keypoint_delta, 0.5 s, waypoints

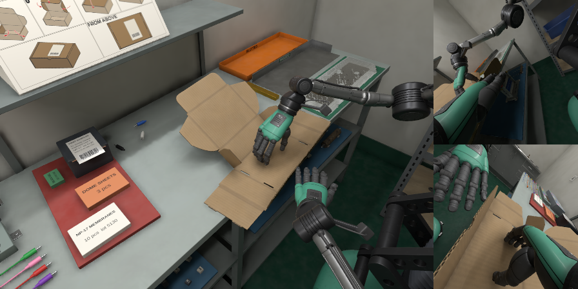R 158 653 671, -1 100 1, -73 -1 -68, 69, tips 15 5 124, 21 88 125, 5 89 125, -12 89 121, -28 90 109. L 233 669 477, 7 95 29, -30 30 -90, 30, tips 55 -104 74, 26 -143 96, 4 -154 102, -18 -145 97, -41 -129 76. Base. Camera 1470, -2 67 74, 100 3 0

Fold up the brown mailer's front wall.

R502510501490499486516501511t505504500i500500500m501493500r500500500 L429509434494501470512512466t500500500i500500500m501500500r500500500l498502500 B500500500
